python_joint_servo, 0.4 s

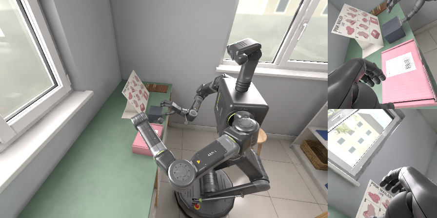R joints 24 50 -75 125 -76 -79 100, 429 -176 912, 93 -6 -36, 36 0 93, 63, tips 15 8 125, 21 86 126, 4 85 125, -13 86 121, -28 88 109. L joints 78 41 -72 94 94 -64 -25, 503 100 933, 0 0 -100, -29 96 0, 47, tips 15 -15 125, 21 -78 126, 4 -78 125, -12 -79 122, -28 -80 109. Torso joints 275. Base. Camera 320 717 1611, 9 -79 -61, -99 -13 3
right.servo_j([0.421, 0.865, -1.301, 2.178, -1.321, -1.378, 1.748])
right.gripper.move(0.063)
right.move_thumb(0.015, 0.008, 0.125)
right.move_index(0.021, 0.086, 0.126)
right.move_middle(0.004, 0.085, 0.125)
right.move_ring(-0.013, 0.086, 0.121)
right.move_little(-0.028, 0.088, 0.109)
left.servo_j([1.353, 0.710, -1.258, 1.632, 1.635, -1.122, -0.444])
left.gripper.move(0.047)
left.move_thumb(0.015, -0.015, 0.125)
left.move_index(0.021, -0.078, 0.126)
left.move_middle(0.004, -0.078, 0.125)
left.move_ring(-0.012, -0.079, 0.122)
left.move_little(-0.028, -0.080, 0.109)
torso.move(0.275)
base.move(0.000, 0.000, 0.000)

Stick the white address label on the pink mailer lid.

finish()
